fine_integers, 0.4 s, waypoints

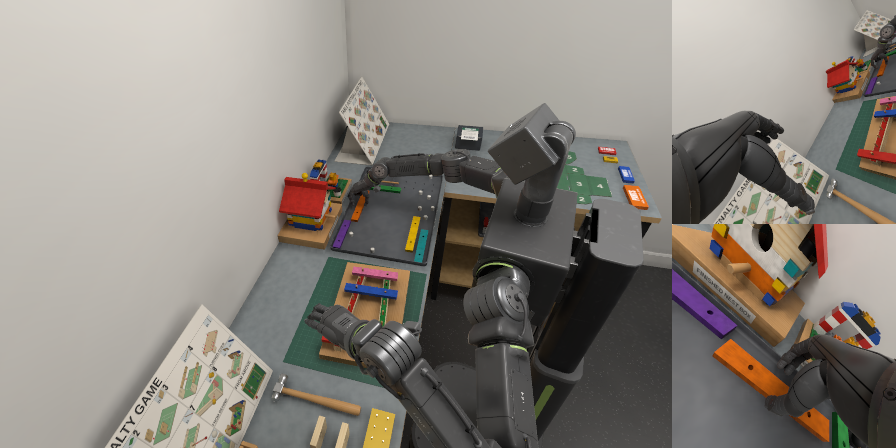R 661 -402 815, -1 0 -100, 98 18 -1, 37, tips 12 14 105, 20 64 105, 5 65 105, -8 34 56, -18 33 50. L 330 401 1181, 32 -13 -94, -86 37 -34, 81, tips 13 10 103, 18 -89 104, 3 -90 105, -11 -90 102, -24 -88 86. Base. Camera 90 776 1845, 38 -65 -66, -89 -45 -7
66143,-40248,81545,-20119,-24066,68,3726,1238,1446,10461,2006,6407,10541,508,6456,10534,-827,3365,5571,-1813,3259,5028,33046,40096,118142,-16109,24308,-4300,8060,1266,1036,10330,1773,-8906,10424,333,-8956,10524,-1054,-9009,10211,-2367,-8789,8573,0,0,0

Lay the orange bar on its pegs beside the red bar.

66187,-40217,79788,-20157,-24054,56,3750,1252,1437,10459,2007,6388,10539,511,6455,10534,-834,3450,5519,-1774,3252,4985,33068,40108,118131,-16106,24307,-4302,8060,1266,1035,10330,1773,-8906,10424,333,-8956,10524,-1054,-9009,10211,-2367,-8789,8573,0,-1,1
